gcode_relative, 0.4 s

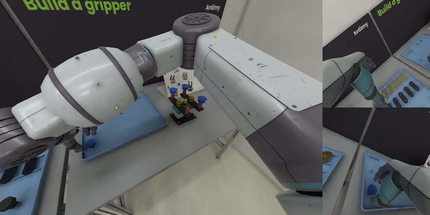R 542 206 63, 6 -1 -100, 99 -15 6, 49, tips 21 23 153, 33 93 155, 9 93 154. L 505 547 357, 0 0 -100, -100 0 0, 119, tips 21 14 152, 30 -130 154, 6 -130 154. Base. Head -15 42. Camera 237 -22 446, 72 -19 -67, -26 -97 0

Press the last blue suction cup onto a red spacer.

T1 G91 G1 X2.6 Y1.5 Z-22.9 A0.0 B0.0 C0.0 S49.5
